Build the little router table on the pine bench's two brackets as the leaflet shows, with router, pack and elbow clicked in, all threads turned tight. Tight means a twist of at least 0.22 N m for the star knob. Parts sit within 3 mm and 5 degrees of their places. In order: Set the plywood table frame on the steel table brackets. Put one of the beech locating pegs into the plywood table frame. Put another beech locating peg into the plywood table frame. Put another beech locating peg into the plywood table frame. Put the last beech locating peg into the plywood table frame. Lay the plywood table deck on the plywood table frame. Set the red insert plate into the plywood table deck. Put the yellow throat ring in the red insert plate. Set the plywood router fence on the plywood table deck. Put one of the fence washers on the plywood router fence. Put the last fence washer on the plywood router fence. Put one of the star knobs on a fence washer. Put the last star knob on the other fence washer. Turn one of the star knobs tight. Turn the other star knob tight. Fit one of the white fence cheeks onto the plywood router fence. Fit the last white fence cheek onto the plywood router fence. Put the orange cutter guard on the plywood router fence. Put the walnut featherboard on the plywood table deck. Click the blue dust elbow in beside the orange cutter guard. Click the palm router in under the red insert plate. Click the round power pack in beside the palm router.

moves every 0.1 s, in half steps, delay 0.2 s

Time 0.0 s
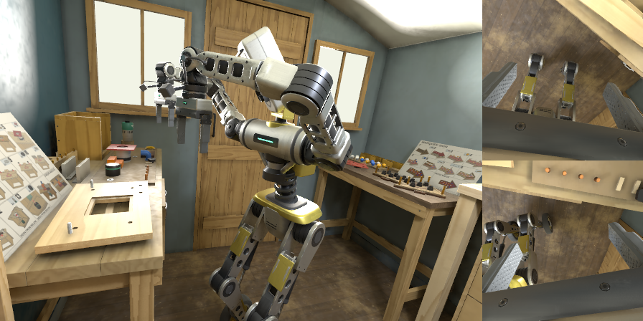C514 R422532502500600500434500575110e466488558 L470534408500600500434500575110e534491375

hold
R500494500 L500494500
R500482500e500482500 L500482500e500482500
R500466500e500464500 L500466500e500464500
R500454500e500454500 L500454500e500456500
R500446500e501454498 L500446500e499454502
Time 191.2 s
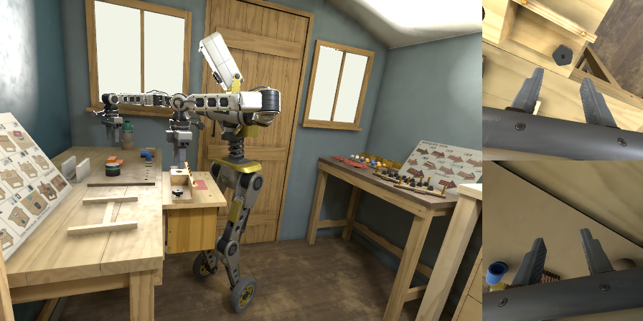C514 R332567562502600502409501542045e373509619 L452561450500600500552500415048e523499455

R448484522497474503500
R470488507
R489496501499496502500
hold
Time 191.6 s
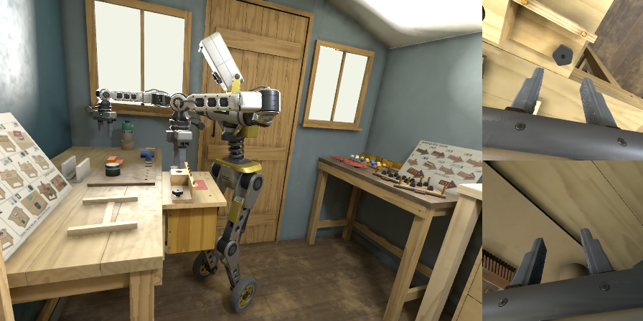C514 R319563570501600499403501523045e373508617 L452561450500600500552500415048e523499455

R500500500
hold
B500500507
B500500521
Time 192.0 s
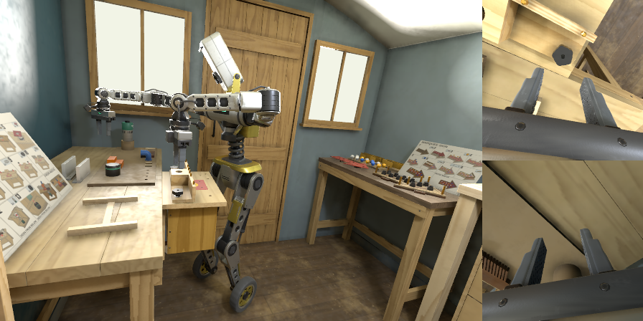C514 R318563569500600499402500522045e373508617 L452561450500600500552500415048e523499455

R501500496 L503500499 B500500536
B500500549
R501500496 L503500499 B499500559
R501500498500498500500 B499500567
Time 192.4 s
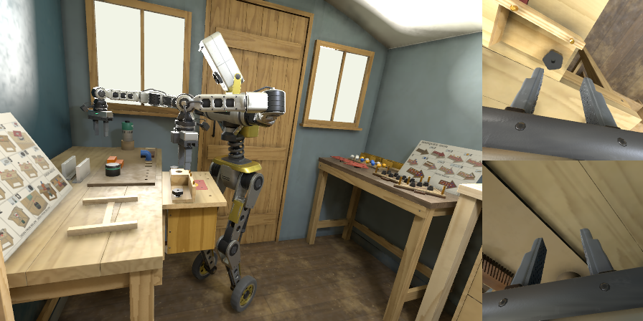C514 R319563556500600499401500515045e369508605 L461561447500600500559500419048e535499458

L502500501 B499500572
B500500573
B500500571
L500500500 B499500566
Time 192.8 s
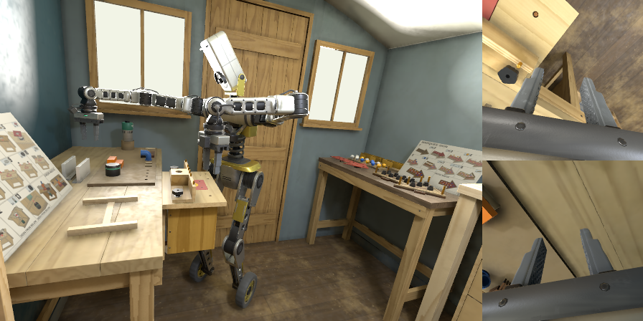C514 R327563520500600499400500493045e366508578 L488561443500600500574500433048e559499470

B499500558
B500500547
L498500499 B500500534
R497500501 B500500520
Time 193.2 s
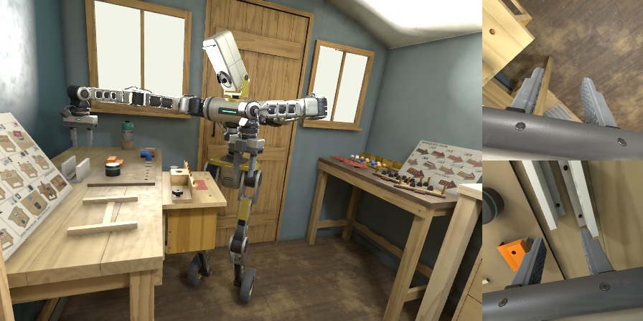C514 R341563490500600499403500475045e367508555 L514561444500600500585500448048e577499483

L497500501
R497500503500502500500 L496500501
hold
hold
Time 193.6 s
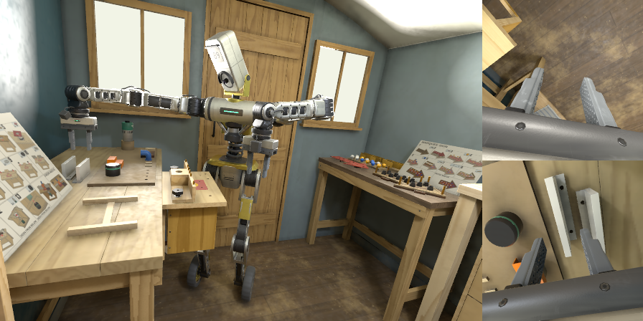C514 R345563482500600499405500470045e368508551 L520561445500600500588500452048e580499485

hold
R503520499 L484514478484500505505
R506540496 L466526452466498512500
R508548494502498501500 L447526431457500521500
